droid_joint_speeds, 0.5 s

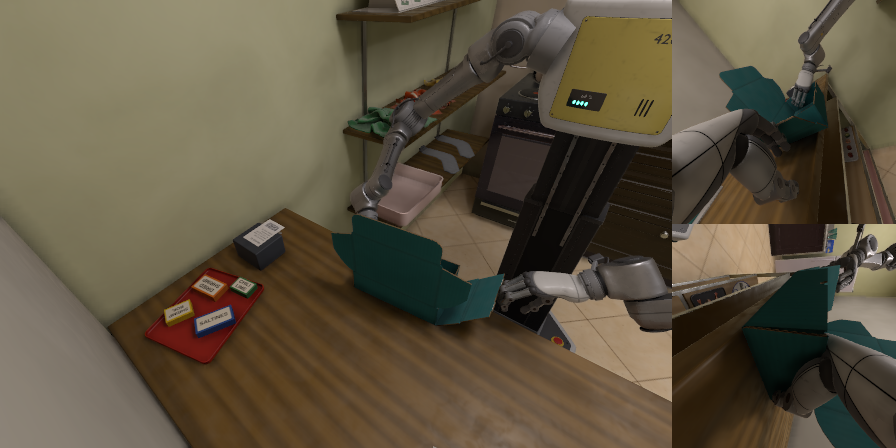R joints -3 50 -21 99 94 -27 -123, 551 -372 888, 80 0 -60, 0 100 -1, 7, tips 17 38 134, 25 62 134, 6 62 134, -11 63 131. L joints 60 42 -119 101 -63 -34 132, 440 6 926, 21 -35 -92, -44 80 -40, 45, tips 14 -20 134, 25 -81 135, 6 -81 135, -11 -82 132. Torso joints 932. Base. Camera 1059 24 1599, -56 -54 -63, -65 75 -7

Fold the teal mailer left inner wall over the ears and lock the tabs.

[0.00, 0.00, 0.00, 0.01, 0.00, 0.00, 0.01, 1.00, 0.000, 0.000, 0.000, 0.000, 0.000, 0.000, 0.000, 0.000, 0.000, 0.000, 0.000, 0.000, 0.35, -0.24, -0.13, 0.16, 0.56, -0.11, -0.37, 0.57, 0.000, 0.000, 0.000, 0.000, 0.000, 0.000, 0.000, 0.000, 0.000, 0.000, 0.000, 0.000, -0.002, 0.000, 0.000, 0.000]
